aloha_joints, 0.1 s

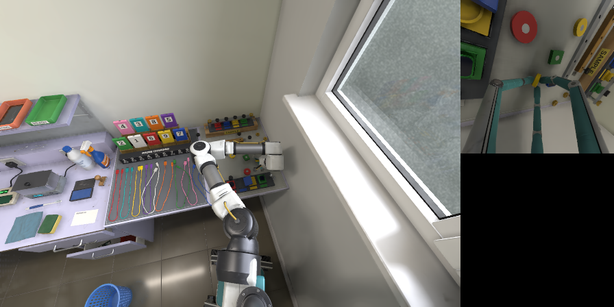R joints 82 51 106 123 -45 -99 -93, -40 -690 33, 18 -55 -82, 14 -81 57, 13, tips 0 -13 200, 9 6 200, -13 7 199. Torso joints 266. Base. Head -84 56. Camera 79 -82 998, 6 -55 -83, -99 -11 0
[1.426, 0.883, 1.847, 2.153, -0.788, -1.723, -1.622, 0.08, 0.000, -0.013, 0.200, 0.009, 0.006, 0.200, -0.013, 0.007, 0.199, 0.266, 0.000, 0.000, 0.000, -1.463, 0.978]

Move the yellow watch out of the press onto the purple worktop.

[1.422, 0.885, 1.874, 2.147, -0.774, -1.705, -1.634, 0.00, 0.000, -0.007, 0.198, 0.007, 0.001, 0.198, -0.009, 0.002, 0.198, 0.266, 0.000, 0.000, 0.000, -1.461, 0.978]
